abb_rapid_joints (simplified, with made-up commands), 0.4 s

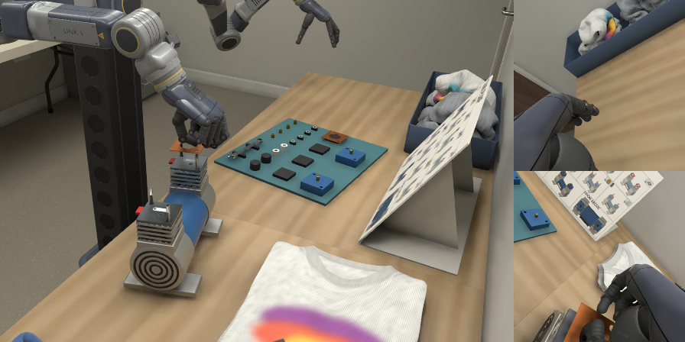R joints 96 92 -88 97 101 -59 -14, 426 -435 984, -6 1 -100, 97 23 -5, 2, tips 18 34 107, 18 57 108, 7 45 63, -10 43 55, -22 42 51. L joints 93 46 -52 116 49 -97 5, 374 447 975, 0 0 -100, -97 -26 0, 96, tips 15 12 123, 21 -106 124, 4 -106 125, -13 -107 122, -28 -104 102. Torso joints 559. Base. Camera 847 -1200 1425, -32 81 -49, 92 40 5
T_ROB_R: MoveAbsJ [95.6,92.1,-88.0,97.3,101.0,-58.7,-13.6], v10, fine, tool0;
T_ROB_R: g_MoveTo 2.4;
T_ROB_R: Set_thumb [17.5,33.6,106.6];
T_ROB_R: Set_index [18.4,57.1,107.8];
T_ROB_R: Set_middle [6.6,44.8,63.2];
T_ROB_R: Set_ring [-10.0,43.4,55.4];
T_ROB_R: Set_little [-22.0,42.1,50.6];
T_ROB_L: MoveAbsJ [93.2,46.3,-52.0,115.8,49.2,-97.5,4.6], v10, fine, tool0;
T_ROB_L: g_MoveTo 96.0;
T_ROB_L: Set_thumb [15.1,12.0,123.1];
T_ROB_L: Set_index [21.1,-105.7,124.2];
T_ROB_L: Set_middle [4.0,-106.2,125.3];
T_ROB_L: Set_ring [-12.5,-106.9,121.5];
T_ROB_L: Set_little [-28.1,-104.4,102.2];
Set_torso [558.8];
Set_base [0.0,0.0,0.0];

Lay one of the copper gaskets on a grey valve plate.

T_ROB_R: MoveAbsJ [95.4,91.9,-88.7,97.6,100.1,-58.3,-12.9], v20, fine, tool0;
T_ROB_R: g_MoveTo 0.2;
T_ROB_R: Set_thumb [17.6,39.3,103.2];
T_ROB_R: Set_index [19.7,50.1,104.0];
T_ROB_R: Set_middle [6.6,44.9,63.1];
T_ROB_R: Set_ring [-10.1,43.7,55.3];
T_ROB_R: Set_little [-21.5,41.7,51.1];
Set_base [-0.1,0.0,0.0];
